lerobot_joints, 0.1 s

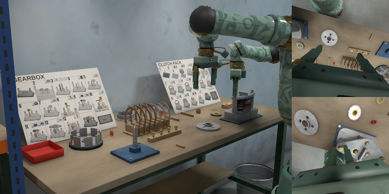R joints 72 8 -80 100 111 -123 -78, 382 28 143, -1 0 -100, 49 -87 -1, 22. L joints 115 63 -114 127 120 -95 90, 379 274 218, 1 0 -100, 0 100 0, 110. Torso joints 359. Base. Camera -457 1378 466, 72 -66 -22, -67 -74 0
{"right_j1.pos": 71.9, "right_j2.pos": 8.2, "right_j3.pos": -80.3, "right_j4.pos": 99.8, "right_j5.pos": 110.6, "right_j6.pos": -123.3, "right_j7.pos": -78.5, "right_grip.pos": 20, "left_j1.pos": 114.7, "left_j2.pos": 63.3, "left_j3.pos": -114.2, "left_j4.pos": 126.9, "left_j5.pos": 120.3, "left_j6.pos": -94.6, "left_j7.pos": 90.1, "left_grip.pos": 100, "t1.pos": 358.5, "forward.pos": 0.0, "left.pos": 0.0, "turn_left.pos": 0.0}

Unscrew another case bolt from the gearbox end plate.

{"right_j1.pos": 74.9, "right_j2.pos": 8.8, "right_j3.pos": -83.3, "right_j4.pos": 100.1, "right_j5.pos": 110.4, "right_j6.pos": -118.5, "right_j7.pos": -50.6, "right_grip.pos": 20, "left_j1.pos": 114.6, "left_j2.pos": 63.3, "left_j3.pos": -114.2, "left_j4.pos": 126.9, "left_j5.pos": 120.2, "left_j6.pos": -94.6, "left_j7.pos": 90.1, "left_grip.pos": 100, "t1.pos": 358.9, "forward.pos": 0.0, "left.pos": 0.0, "turn_left.pos": 0.0}
